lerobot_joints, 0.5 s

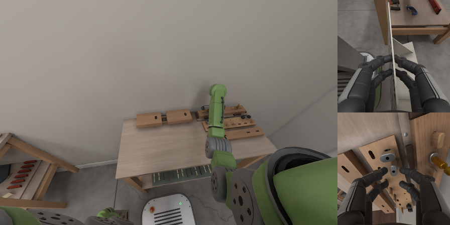R joints 19 20 32 64 100 154 106, 535 -423 919, -8 -23 -97, 95 -30 -1, 25, tips 19 -20 147, 18 21 146, -18 20 146, -18 -21 147. L joints 66 -7 -3 50 112 80 25, -34 345 522, -70 3 -71, 6 100 -2, 0, tips 18 3 145, 18 -9 145, -18 -8 145, -18 4 145. Torso joints 710. Base. Camera 109 -14 1554, 65 -11 -75, -17 -98 0
{"right_j1.pos": 19.5, "right_j2.pos": 20.1, "right_j3.pos": 31.6, "right_j4.pos": 64.2, "right_j5.pos": 99.6, "right_j6.pos": 153.6, "right_j7.pos": 106.4, "right_grip.pos": 20, "right_thumb_x.pos": 18.6, "right_thumb_y.pos": -20.0, "right_thumb_z.pos": 146.6, "right_index_x.pos": 18.4, "right_index_y.pos": 20.6, "right_index_z.pos": 146.5, "right_middle_x.pos": -18.4, "right_middle_y.pos": 20.5, "right_middle_z.pos": 146.4, "right_ring_x.pos": -18.4, "right_ring_y.pos": -20.5, "right_ring_z.pos": 146.5, "left_j1.pos": 66.2, "left_j2.pos": -7.4, "left_j3.pos": -2.9, "left_j4.pos": 50.4, "left_j5.pos": 112.1, "left_j6.pos": 80.0, "left_j7.pos": 25.5, "left_grip.pos": 0, "left_thumb_x.pos": 18.4, "left_thumb_y.pos": 3.2, "left_thumb_z.pos": 145.4, "left_index_x.pos": 18.4, "left_index_y.pos": -9.0, "left_index_z.pos": 144.8, "left_middle_x.pos": -18.4, "left_middle_y.pos": -8.3, "left_middle_z.pos": 144.8, "left_ring_x.pos": -18.4, "left_ring_y.pos": 4.1, "left_ring_z.pos": 145.2, "t1.pos": 709.9, "forward.pos": 0.0, "left.pos": 0.0, "turn_left.pos": 0.0}

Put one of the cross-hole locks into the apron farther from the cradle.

{"right_j1.pos": 19.5, "right_j2.pos": 20.0, "right_j3.pos": 31.6, "right_j4.pos": 64.3, "right_j5.pos": 99.6, "right_j6.pos": 153.5, "right_j7.pos": 106.4, "right_grip.pos": 8, "right_thumb_x.pos": 18.6, "right_thumb_y.pos": -11.5, "right_thumb_z.pos": 146.6, "right_index_x.pos": 18.4, "right_index_y.pos": 12.7, "right_index_z.pos": 146.5, "right_middle_x.pos": -18.4, "right_middle_y.pos": 14.1, "right_middle_z.pos": 146.4, "right_ring_x.pos": -18.4, "right_ring_y.pos": -12.6, "right_ring_z.pos": 146.6, "left_j1.pos": 66.1, "left_j2.pos": -7.5, "left_j3.pos": -2.9, "left_j4.pos": 50.5, "left_j5.pos": 112.1, "left_j6.pos": 80.1, "left_j7.pos": 25.5, "left_grip.pos": 0, "left_thumb_x.pos": 18.0, "left_thumb_y.pos": -22.0, "left_thumb_z.pos": 129.3, "left_index_x.pos": 18.4, "left_index_y.pos": 28.8, "left_index_z.pos": 116.0, "left_middle_x.pos": -18.4, "left_middle_y.pos": 28.8, "left_middle_z.pos": 116.8, "left_ring_x.pos": -18.4, "left_ring_y.pos": -26.8, "left_ring_z.pos": 125.3, "t1.pos": 710.0, "forward.pos": 0.0, "left.pos": 0.1, "turn_left.pos": 0.0}
